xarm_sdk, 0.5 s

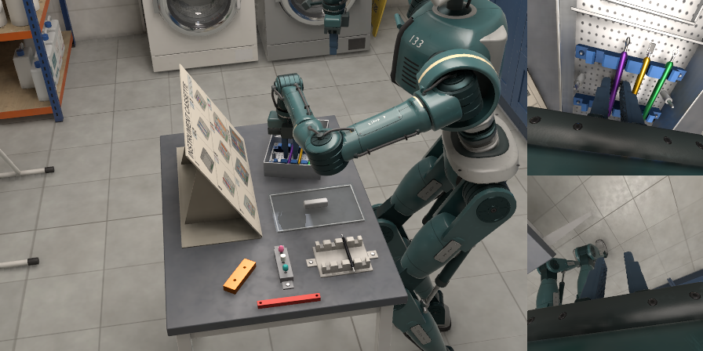R 292 -387 951, -1 0 -100, -14 -99 0, 26. L 425 10 843, 0 1 -100, -99 14 0, 15. Base. Camera 385 1587 1968, 6 -79 -60, -100 -3 -5
right.set_servo_cartesian([292.5, -387.1, 951.5, 179.8, 0.3, -8.1])
right.set_gripper_position(203)
left.set_servo_cartesian([424.6, 10.5, 843.2, -180.0, 0.5, -98.2])
left.set_gripper_position(114)
base.move(0.0, 0.0, 0.0)

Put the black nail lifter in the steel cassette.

left.set_servo_cartesian([419.4, 26.9, 898.7, -180.0, 0.4, -97.4])
left.set_gripper_position(126)
base.move(0.1, 0.1, 0.0)
